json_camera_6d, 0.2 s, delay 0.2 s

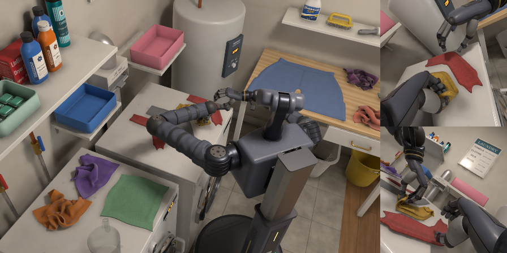R 166 -138 2003, -76 43 49, -65 -56 -51, 41, tips 15 19 124, 21 76 125, 4 75 125, -13 76 122, -28 77 109. L 82 -30 1931, -6 70 71, 16 71 -69, 4, tips 16 -40 123, 20 -59 125, 4 -58 124, -12 -55 122, -27 -57 109. Base. Camera 2224, 6 -70 -71
{"right": {"position": [0.166, -0.138, 2.003], "rotation": [-0.057, 0.707, -0.705, -0.652, -0.561, -0.510], "gripper": 0.041, "thumb": [0.015, 0.019, 0.124], "index": [0.021, 0.076, 0.125], "middle": [0.004, 0.075, 0.125], "ring": [-0.013, 0.076, 0.122], "little": [-0.028, 0.077, 0.109]}, "left": {"position": [0.082, -0.030, 1.931], "rotation": [0.985, -0.071, 0.154, 0.159, 0.707, -0.689], "gripper": 0.004, "thumb": [0.016, -0.040, 0.123], "index": [0.020, -0.059, 0.125], "middle": [0.004, -0.058, 0.124], "ring": [-0.012, -0.055, 0.122], "little": [-0.027, -0.057, 0.109]}, "base": [0.000, 0.000, 0.000]}

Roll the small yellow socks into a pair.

{"right": {"position": [0.166, -0.138, 2.003], "rotation": [-0.057, 0.707, -0.705, -0.652, -0.561, -0.510], "gripper": 0.041, "thumb": [0.015, 0.019, 0.124], "index": [0.021, 0.076, 0.125], "middle": [0.004, 0.075, 0.125], "ring": [-0.013, 0.076, 0.122], "little": [-0.028, 0.078, 0.109]}, "left": {"position": [0.082, -0.039, 1.927], "rotation": [0.985, -0.070, 0.156, 0.169, 0.538, -0.826], "gripper": 0.000, "thumb": [0.017, -0.047, 0.121], "index": [0.021, -0.054, 0.124], "middle": [0.004, -0.056, 0.124], "ring": [-0.012, -0.054, 0.122], "little": [-0.027, -0.056, 0.109]}, "base": [0.000, 0.000, 0.000]}
